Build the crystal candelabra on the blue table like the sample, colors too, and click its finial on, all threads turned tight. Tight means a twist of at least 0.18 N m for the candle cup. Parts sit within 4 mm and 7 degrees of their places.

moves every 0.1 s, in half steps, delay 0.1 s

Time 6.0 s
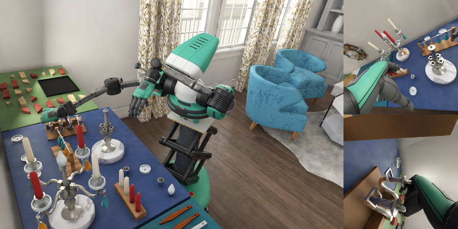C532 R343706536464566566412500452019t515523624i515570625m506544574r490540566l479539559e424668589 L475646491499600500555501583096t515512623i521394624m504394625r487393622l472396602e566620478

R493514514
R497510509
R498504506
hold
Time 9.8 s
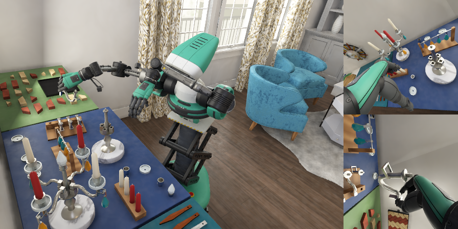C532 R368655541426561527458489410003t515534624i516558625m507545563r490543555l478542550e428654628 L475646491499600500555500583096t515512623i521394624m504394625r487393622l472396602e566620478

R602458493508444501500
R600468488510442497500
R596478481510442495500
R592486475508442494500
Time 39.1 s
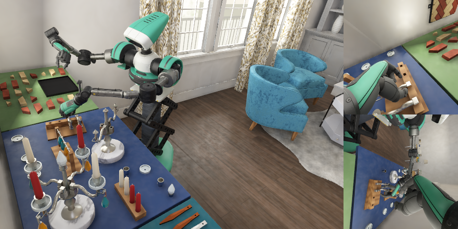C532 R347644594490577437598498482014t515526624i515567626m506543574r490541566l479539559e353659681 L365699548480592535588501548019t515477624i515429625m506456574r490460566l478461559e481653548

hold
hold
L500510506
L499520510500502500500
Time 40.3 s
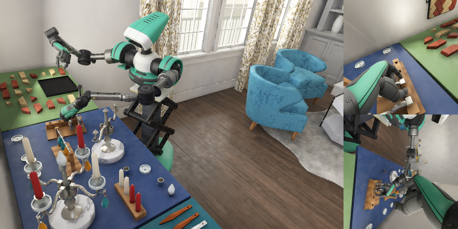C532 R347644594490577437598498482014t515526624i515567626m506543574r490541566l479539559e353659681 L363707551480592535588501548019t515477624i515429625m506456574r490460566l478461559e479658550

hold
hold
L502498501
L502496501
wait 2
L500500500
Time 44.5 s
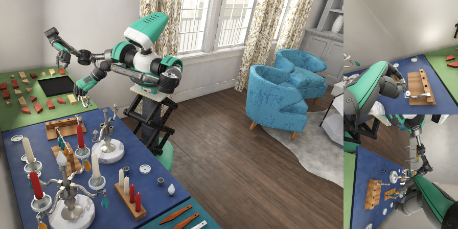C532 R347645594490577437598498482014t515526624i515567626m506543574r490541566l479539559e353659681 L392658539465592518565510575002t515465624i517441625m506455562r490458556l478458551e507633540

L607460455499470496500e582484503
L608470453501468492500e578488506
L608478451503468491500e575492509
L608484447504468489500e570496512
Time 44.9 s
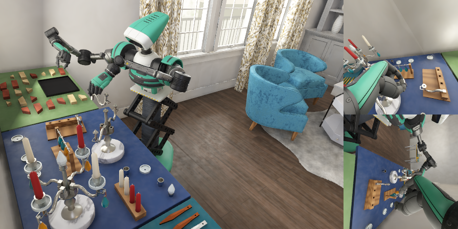C532 R347645594490577437598498482014t515526624i515567626m506543574r490541566l479539559e353659681 L413651529465593510548509587002t515465624i517441625m506455562r490458556l478458551e524629540

L607490442504468489500t506473488i504527487r500499499e566500512
L604502439505468487500e556502515
L598514433505468487500e548508513
L586528424505472487500e540512512
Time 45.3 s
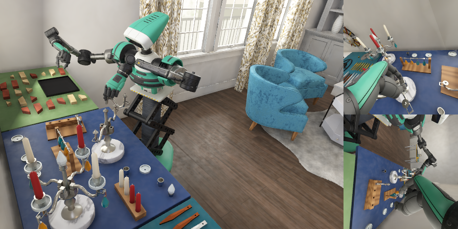C532 R347644594490577437598498482014t515526624i515567626m506543574r490541566l479539559e353659681 L434649518469595506528503596002t517465624i516441625m506455562r490457556l478458550e537629543

L571542419504480489500
L542552424502490494500
L512556434499496497500
L489548452t502473488
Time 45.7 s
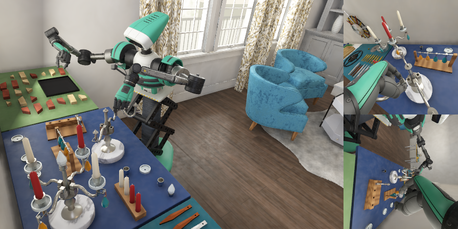C532 R347644594490577437598498482014t515526624i515567626m506543574r490541566l479539559e353659682 L446658502473596504516500599002t518465624i516441625m506455562r490457556l478458550e544633545

L478538467
L478528479
L481520487
L489510494
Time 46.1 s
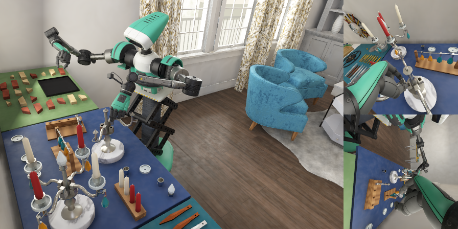C532 R347645594490577437598498482014t515526624i515567626m506543574r490541566l479539559e353659682 L442666496474596504516501599002t517465624i516441625m506455562r490457556l478458550e541636543

L496502499500500500500
hold
hold
hold
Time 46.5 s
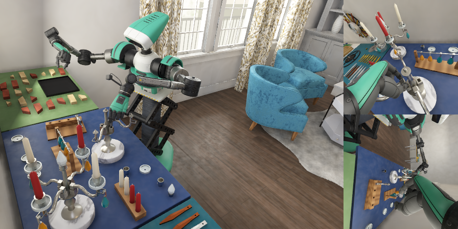C532 R347644594490577437598498482014t515526624i515567626m506543574r490541566l479539559e353659681 L441666495474596504516500599002t517465624i516441625m506455562r490457556l478458550e539636543

L499500502498502499500t501474488
L499500502494506498500
L499502504492510497500
L499502504492512497500
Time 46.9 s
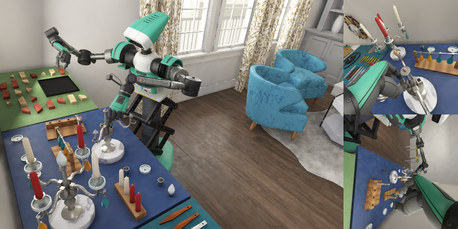C532 R347644594490577437598498482014t515526624i515567626m506543574r490541566l479539559e353659681 L441667495475597502518503598002t517465624i516440625m506455562r490457556l478458550e540636543

L499504502494510498500
L500504500
L500504500
hold
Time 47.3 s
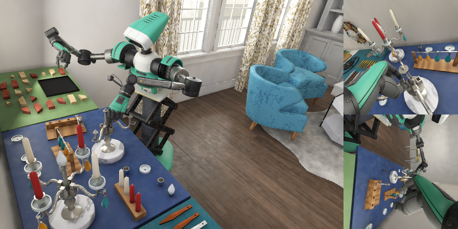C532 R347644594490577437598498482014t515526624i515567626m506543574r490541566l479539559e353659681 L441668496476597500524506597002t517465624i516441625m506455562r490457556l478458550e541637543

L502502501
L502504501
hold
L500502500
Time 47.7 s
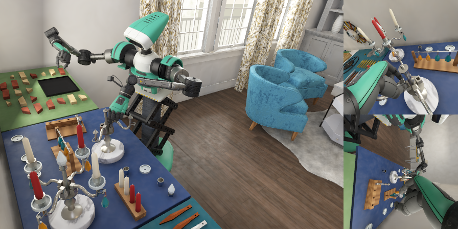C532 R347644594490577437598498482014t515526624i515567626m506543574r490541566l479539559e353659681 L441668496476597500524506597002t517465624i516441625m506455562r490457556l478458550e541637543

L500502500
L499504502
L499506502t500474489i505528487
L500508500
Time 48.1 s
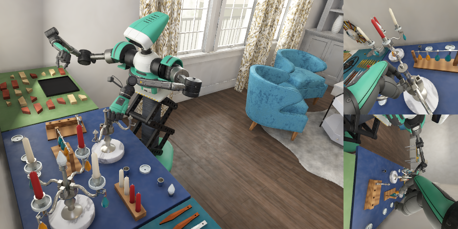C532 R347644594490577437598498482014t515526624i515567626m506543574r490541566l479539559e353659681 L441669496476597500524505597002t516465624i516441625m506455562r490457556l478458550e541637543

L500510500
L502510501
L502512501e504498501
L500512500e504498501
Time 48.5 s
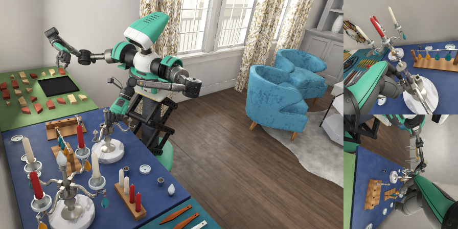C532 R347644594490577437598498482014t515526624i515567626m506543574r490541566l479539559e353659682 L441671496475597500524506597002t515465624i516440625m506455562r490457556l478458550e541638543

L500512500
L500512500
L500510500
hold
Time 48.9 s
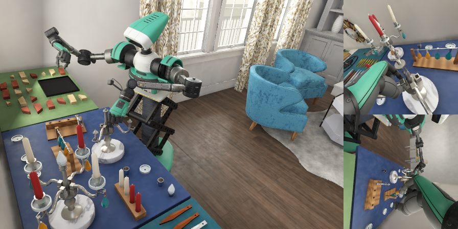C532 R347644594490577437598498482014t515526624i515567626m506543574r490541566l479539559e353659681 L441674496476597500523505597002t515465624i516440625m506455562r490457556l478458550e541638543

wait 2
L502500501500498500500
L502500501499494502500
L502500501499492502500
L502500501501490503500
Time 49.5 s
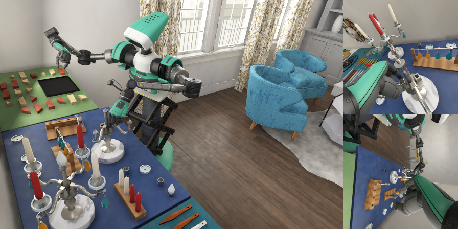C532 R347644594490577437598498482014t515526624i515567626m506543574r490541566l479539559e353659681 L441674496475597500522506597002t515465623i516440625m506455562r490457556l478458550e541638543

L502500501501492503500
hold
hold
Lt502480492i503522491
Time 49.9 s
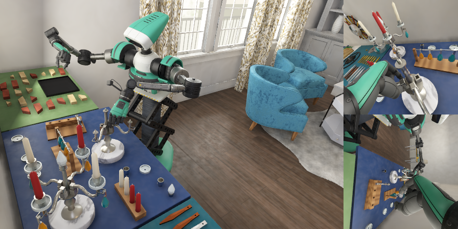C532 R347645594490577437598498482014t515526624i515567626m506543574r490541566l479539559e353659681 L441674496473596499517505598002t515465623i517440625m506455562r490457556l478458550e541638543

Lt501493498i501508498
Lt500501500i501500500
Lt500501500i501499500
Lt500502500i500499500
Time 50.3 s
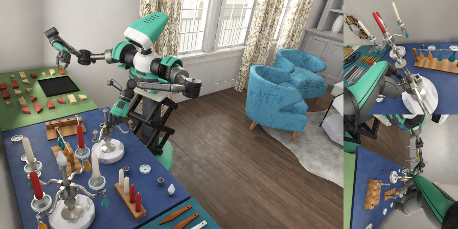C532 R347644594490577437598498482014t515526624i515567626m506543574r490541566l479539559e353659681 L441674496473596499517505598004t515466624i516439626m506455562r490457556l478458550e541638543

Lt500502500i500498500
Lt499506500i499495499m500500502r500501501l500501501
Lt500506500i499494499m500503504r500501502l501503503
Li499496500m500502507r500502506l500501504
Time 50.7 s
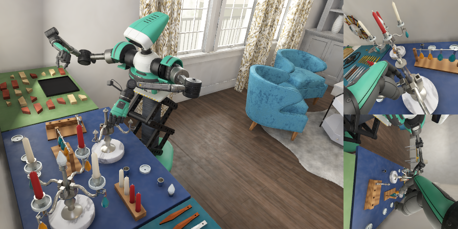C532 R347644594490577437598498482014t515526624i515567626m506543574r490541566l479539559e353659681 L441674496474596499517505598009t515469624i516436626m506455563r490457556l478459551e541638543

Lm500501507r500501504l500501503
L500498500m500500503r500503504l501500505
L502490501t500501501m500500502r500502503
L506480502m500500502r500501503l501500504
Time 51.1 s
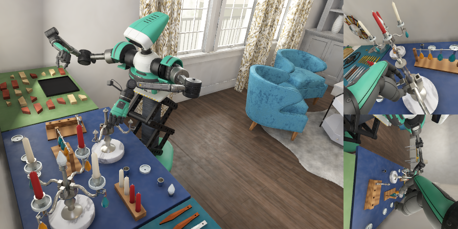C532 R347644594490577437598498482014t515526624i515567626m506543574r490541566l479539559e353659681 L441674496474596499517505598014t515474624i516431626m506457570r490460561l478461555e541638543

L508472501l500500502
L508472501m500500502r500500502
L506474500m500500502r500499501
L506474500r500499501
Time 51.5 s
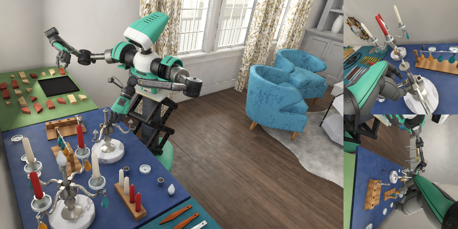C532 R347644594490577437598498482014t515526624i515567626m506543574r490541566l479539559e353659681 L442670496473596499517505598015t515475625i516431626m506457572r490461565l479461559e542637543

L509464499500496500500m500499502r500499501
L513450500498490499500
L515430505496484501500e495470502
L509414510495480502500
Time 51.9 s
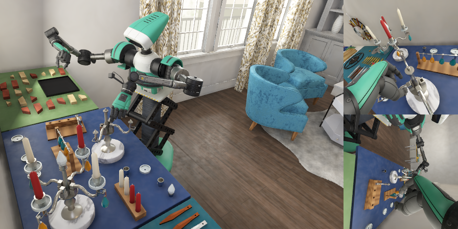C532 R347644594490577437598498482014t515526624i515567626m506543574r490541566l479539559e353659681 L444663496474596498514506599015t515475625i516432626m506457574r490460566l479461559e542635544

L486404516494478504500
L454412522494476506500
L419446526494476506500
L396488525493476508500e402472489
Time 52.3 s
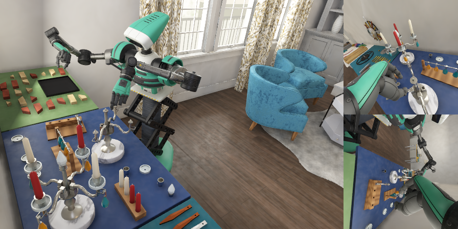C532 R347644594490577437598498482014t515526624i515567626m506543574r490541566l479539559e353659682 L442645498471595490499510600015t515475625i516432626m506457574r490460566l479461559e536628543

L389526520492478510500e397486491
L393546515493480514500e405500494
L401566510494482517500
L409576506495482520500
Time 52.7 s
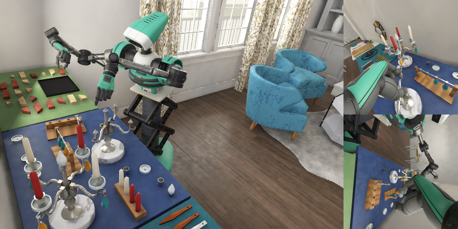C532 R347645594490577437598498482014t515526624i515567626m506543574r490541566l479539559e353659681 L420647502467593482483513598015t515475625i516432626m506457574r490460566l479461559e516625541

L416584502495482521500
L422590498496482524500
L427594496498484525500e440546507
L433598491499484527500e444548510
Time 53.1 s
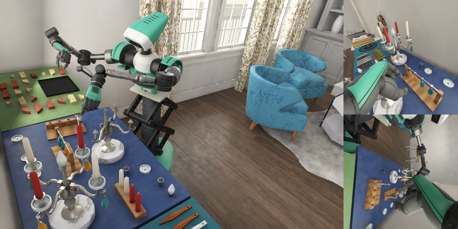C532 R347644594490577437598498482014t515526624i515567626m506543574r490541566l479539559e353659681 L403663502457587474469513594015t515475625i516432626m506457574r490460566l479461559e501633541

L436598488499486527500e447554513
L441598486501486528500e450560514
L451580483502488524500
L461564484502490520500
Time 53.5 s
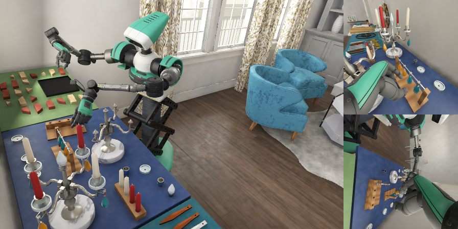C532 R347644594490577437598498482014t515526624i515567626m506543574r490541566l479539559e353659682 L389682500445578469458506590015t515475625i516432626m506457574r490460566l479461559e489643543

L473542486499494515500
L482528490499496510500
L492512493
hold
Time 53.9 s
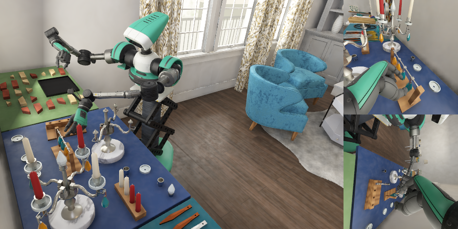C532 R347644594490577437598498482014t515526624i515567626m506543574r490541566l479539559e353659681 L382692497439572467453501588015t515475625i516432626m506457574r490460566l479461559e483650546

hold
hold
L491506497502500501500
L482516491
L478524490
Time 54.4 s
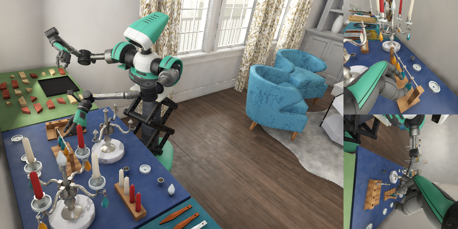C532 R347644594490577437598498482014t515526624i515567626m506543574r490541566l479539559e353659681 L381693496438571466452500588015t515474625i516432626m506457574r490460566l479461559e482651547

L481524489
L482520490
L486516493
L491512497
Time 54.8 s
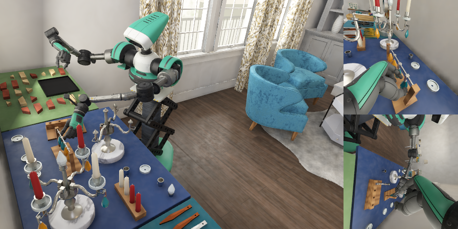C532 R347645594490577437598498482014t515526624i515567626m506543574r490541566l479539559e353659681 L377698494438572467452500588015t515474625i516432626m506457574r490460566l479461559e477653550

L494508498
Lt500501500
hold
hold
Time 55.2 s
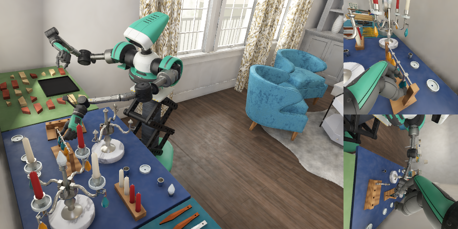C532 R347644594490577437598498482014t515526624i515567626m506543574r490541566l479539559e353659681 L376700493438571467452500588014t515473624i516432626m506457574r490460566l479461559e475655552

Lt501496500i500505500
hold
Lt500496500i500505500
Lt500496500i500506500
Lt500496500i500504500
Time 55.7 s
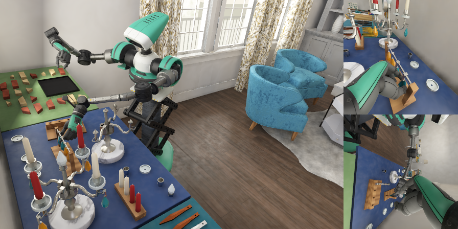C532 R347645594490577437598498482014t515526624i515567626m506543574r490541566l479539559e353659681 L375700493438571467453500588008t515469624i516436626m506457574r490460566l479461559e475655552

Lt501495498i501507498m500500499r500500499
Lt501488496i502512495m500500497r500500497l500500498
Lt502483494i503517493l501500497
L500494500m500500497r500500497
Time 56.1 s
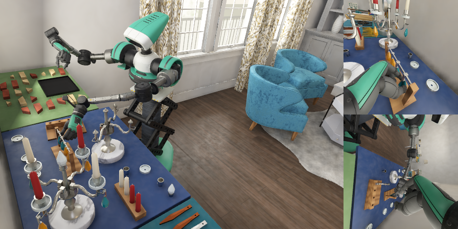C532 R347644594490577437598498482014t515526624i515567626m506543574r490541566l479539559e353659681 L375700493438571467452500588006t515468624i516439625m506456573r490460565l479461559e475655552

L500484500t501482494i502517494m500500497r500500497l501499498
L503478503t502482494m500500497r500500497l500500498
L511486506t502481494m500500497r500500497l500500498e512486491
L516494510i503518493m500500497r500500497l500500498
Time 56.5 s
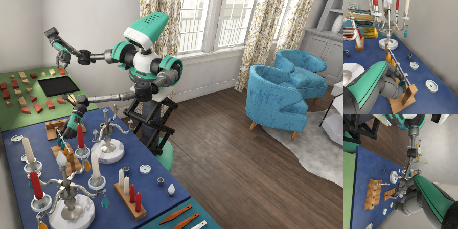C532 R347644594490577437598498482014t515526624i515567626m506543574r490541566l479539559e353659681 L376697493438571467452500588005t515467624i515439625m506456569r490460561l479460555e475654551

L516498510t503481493m500500497l500499498
L521492514502502501500m500500497r500499498l500499498
L528482516504506499500m500500497l500499498
L541460521508510501500
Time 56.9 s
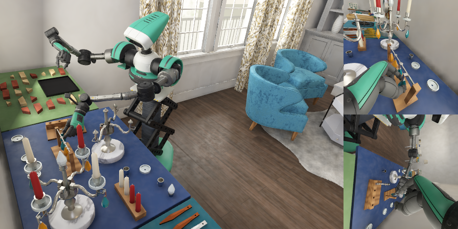C532 R347645594490577437598498482014t515526624i515567626m506543574r490541566l479539559e353659682 L379697496438571467453499588004t515467624i515439625m507456566r491460558l479460553e479652549

L552438527513516500500m500499498r499499499l500499499
L563418531515520501500e592456462
L567406532516522502500e600452469
L569402533517522500500r500499499e595456478
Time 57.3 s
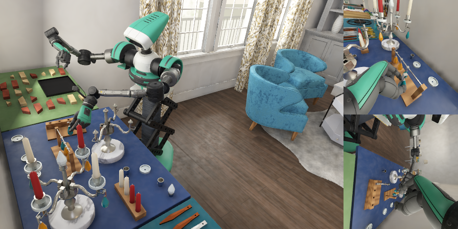C532 R347644594490577437598498482014t515526624i515567626m506543574r490541566l479539559e353659682 L388686501435573478461493592005t515467624i515439625m507455563r490458557l478458551e494647542

L569400533517522500500e591462488
L568400535515522501500e587466494
L570400535514522503500e585466500
L575406535512522502500
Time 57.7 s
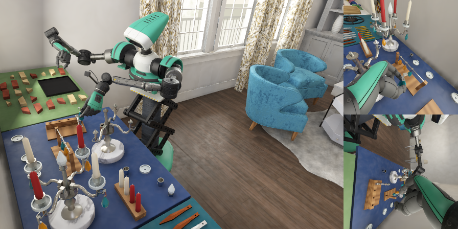C532 R347644594490577437598498482014t515526624i515567626m506543574r490541566l479539559e353659681 L402666508433574496475483595005t515467624i515439625m507455563r490458556l478458551e513639539

L577408534511522504500
L582412533509520503500
L587416535508520503500
L595424531505518504500
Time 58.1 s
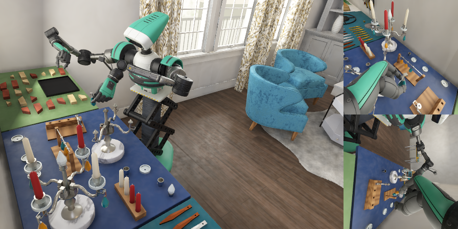C532 R347645594490577437598498482014t515526624i515567626m506543574r490541566l479539559e353659681 L417649516431572510489476596005t515467624i515439625m507455563r490458556l478458551e529634540

L605436528503518503500
L613458516503518503500
L619484506501518504500
L618512489499516504500
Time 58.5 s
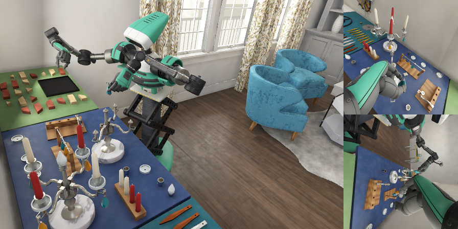C532 R347644594490577437598498482014t515526624i515567626m506543574r490541566l479539559e353659681 L437636522431570519501474597005t515467624i515439625m507455563r490458556l478458551e547635546

L613536474496514505500
L602556462494514504500
L591570453492514504500
L581576446490512503500
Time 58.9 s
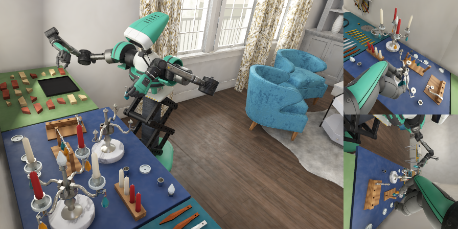C532 R347644594490577437598498482014t515526624i515567626m506543574r490541566l479539559e353659681 L460642518431568524512477597005t515467624i515439625m507455563r490458556l478458551e568641560

L573582439489510502500
L565586436487510502500
L557588433486510504500
L545588431484510503500
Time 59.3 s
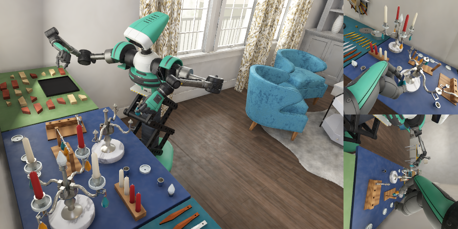C532 R347644594490577437598498482014t515526624i515567626m506543574r490541566l479539559e353659681 L474658506432569525520485597005t515467624i515439625m507455563r490458556l478458551e577642571

L531588430485510501500
L509578439485508501500
L486560455487506500500
L471538475489504500500
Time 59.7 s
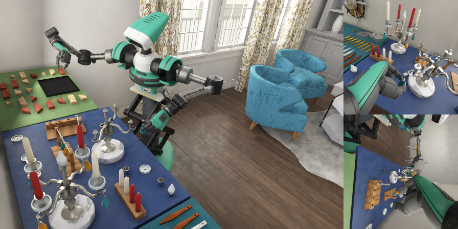C532 R347644594490577437598498482014t515526624i515567626m506543574r490541566l479539559e353659682 L481676492432570522526495596005t515467624i515439625m507455563r490458556l478458551e576644570

L467518492492502499500
L474508501496502501500
hold
hold
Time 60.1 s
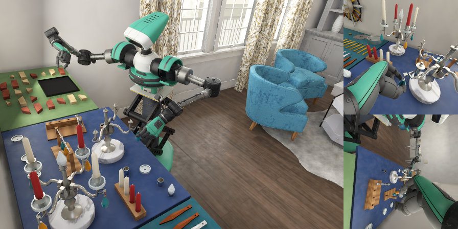C532 R347644594490577437598498482014t515526624i515567626m506543574r490541566l479539559e353659681 L476681489433572520529500596005t515467624i515439625m507455563r490458556l478458551e573645565

hold
L499498502498494499500
L498496506498484499500
L495496507497484501500
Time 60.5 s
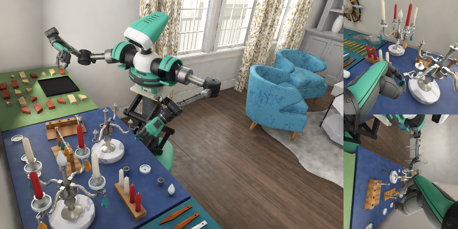C532 R347644594490577437598498482014t515526624i515567626m506543574r490541566l479539559e353659681 L475681489433571519528500596005t515467624i515439625m507455563r490458556l478458551e573645565

L492498506499490502500
L490500503
L489500502
L490500503
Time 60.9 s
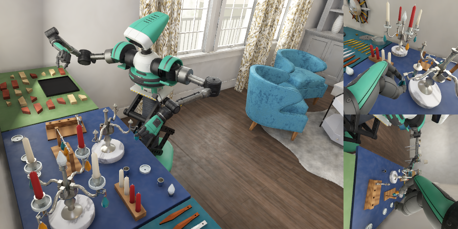C532 R347644594490577437598498482014t515526624i515567626m506543574r490541566l479539559e353659681 L474681490431571513520501598005t515467624i515439625m507455563r490458556l478458551e574645566

L490500503
L493502502
L496506501
L500510500
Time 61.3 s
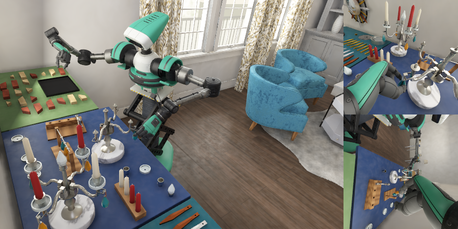C532 R347644594490577437598498482014t515526624i515567626m506543574r490541566l479539559e353659681 L472681490431571513520501598005t515467624i515439625m507455563r490458556l478458551e573645565

L502512501500496500500
L502512501500494500500
hold
L500502500500498500500
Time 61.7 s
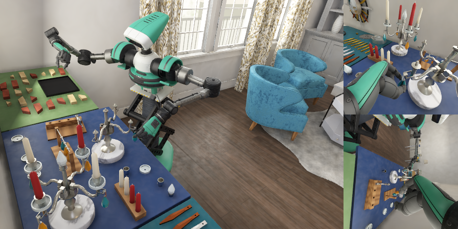C532 R347644594490577437598498482014t515526624i515567626m506543574r490541566l479539559e353659681 L472683490431571512518501598005t515467624i515439625m507455563r490458556l478458551e573645566

L500500500
hold
hold
Lt502490497i502510497
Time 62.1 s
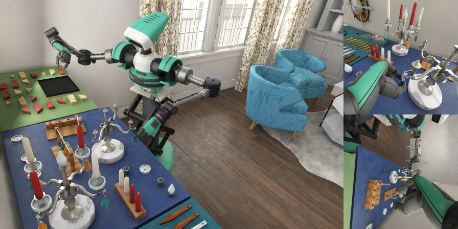C532 R347644594490577437598498482014t515526624i515567626m506543574r490541566l479539559e353659681 L472684490431571512517501598005t515467624i515439625m507455563r490458556l478458551e573645566

Lt500499500i500501500
Lt500501500i500499500
Lt500501500i500499500
Lt500502500i500499500
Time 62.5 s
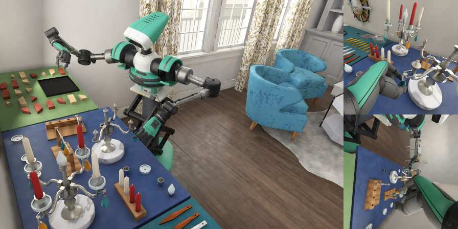C532 R347644594490577437598498482014t515526624i515567626m506543574r490541566l479539559e353659681 L472684490431571512518501598008t515469624i515437626m507455563r490458556l478458551e573645566

Lt500502500i500498500
Lt500505500i500496500m500500502r500502502l500501501
Lt500504500m500501507r500502506l500501503
Lm500501505l500501503
Ll501502505
